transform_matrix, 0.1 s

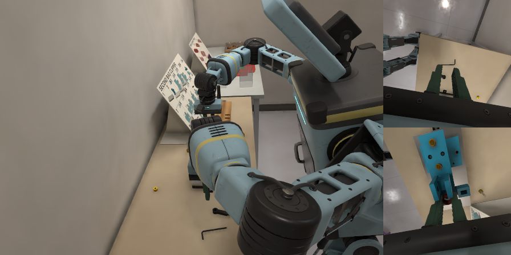R 426 -275 221, 0 0 -100, 100 0 0, 17. L 366 204 291, 0 0 -100, 100 1 0, 21. Base. Camera 282 757 851, 18 -84 -52, -98 -15 -11
right matrix: -0.005 1.000 -0.002 0.426 1.000 0.005 -0.004 -0.275 -0.004 -0.002 -1.000 0.221; gripper: 0.017
left matrix: -0.008 1.000 -0.001 0.366 1.000 0.008 -0.001 0.204 -0.001 -0.001 -1.000 0.291; gripper: 0.021
base: 0.000 0.000 0.000

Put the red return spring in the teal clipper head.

right matrix: -0.005 1.000 0.005 0.426 1.000 0.005 0.002 -0.275 0.002 0.005 -1.000 0.217; gripper: 0.000
left matrix: -0.008 1.000 0.000 0.366 1.000 0.008 -0.001 0.204 -0.001 0.000 -1.000 0.291
